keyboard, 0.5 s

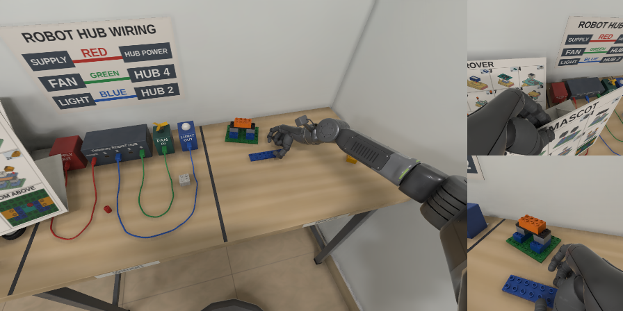R 136 541 526, -57 81 -13, -22 0 98, 28, tips 16 17 107, 16 77 107, 7 44 74, -10 40 66, -21 39 59. L -637 221 244, 65 76 -2, 30 -29 -91, 0, tips 16 -40 124, 21 -53 125, 4 -51 124, -12 -47 121, -28 -50 110. Base. Head -9 45. Camera 572, 1 74 67, 100 -1 0

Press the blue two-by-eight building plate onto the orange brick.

R> a4 f14 s1 i1 l7 x1
